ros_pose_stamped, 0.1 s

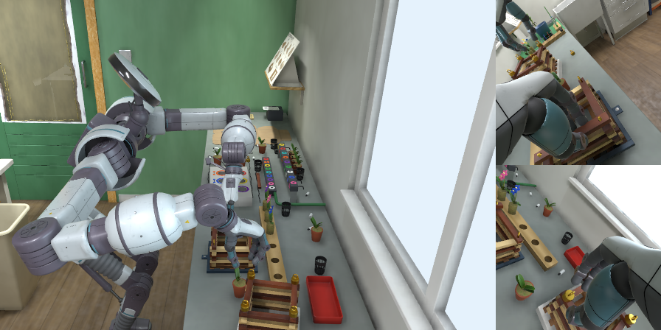R 564 -615 218, 0 0 -100, 90 43 0, 36, tips 21 30 153, 34 86 155, 9 86 155. L 511 -256 128, -1 -1 -100, 2 100 -1, 10, tips 21 -42 153, 34 -73 154, 9 -73 155. Base. Camera 507 -1596 976, 5 91 -42, 100 -4 3
right_pose: {position: {x: 0.5640, y: -0.6150, z: 0.2182}, orientation: {x: 0.533, y: 0.846, z: 0.000, w: 0.002}}
right_gripper: {position: 0.0361}
right_thumb: {thumb_x: 0.0212, thumb_y: 0.0297, thumb_z: 0.1532}
right_index: {index_x: 0.0338, index_y: 0.0860, index_z: 0.1547}
right_middle: {middle_x: 0.0091, middle_y: 0.0863, middle_z: 0.1546}
left_pose: {position: {x: 0.5111, y: -0.2558, z: 0.1279}, orientation: {x: -0.008, y: -1.000, z: 0.004, w: 0.003}}
left_gripper: {position: 0.0102}
left_thumb: {thumb_x: 0.0212, thumb_y: -0.0425, thumb_z: 0.1532}
left_index: {index_x: 0.0335, index_y: -0.0732, index_z: 0.1545}
left_middle: {middle_x: 0.0087, middle_y: -0.0730, middle_z: 0.1546}
base: {forward: 0.0000, left: 0.0000, turn_left: 0.000}

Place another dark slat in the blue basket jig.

right_pose: {position: {x: 0.5640, y: -0.6151, z: 0.2181}, orientation: {x: 0.533, y: 0.846, z: 0.000, w: 0.002}}
right_thumb: {thumb_x: 0.0214, thumb_y: 0.0298, thumb_z: 0.1532}
right_index: {index_x: 0.0338, index_y: 0.0861, index_z: 0.1547}
right_middle: {middle_x: 0.0091, middle_y: 0.0857, middle_z: 0.1546}
left_pose: {position: {x: 0.5111, y: -0.2559, z: 0.1240}, orientation: {x: -0.008, y: -1.000, z: 0.004, w: 0.003}}
left_gripper: {position: 0.0000}
left_thumb: {thumb_x: 0.0232, thumb_y: -0.0656, thumb_z: 0.1452}
left_index: {index_x: 0.0316, index_y: -0.0619, index_z: 0.1504}
left_middle: {middle_x: 0.0080, middle_y: -0.0614, middle_z: 0.1496}
base: {forward: -0.0001, left: 0.0001, turn_left: 0.000}
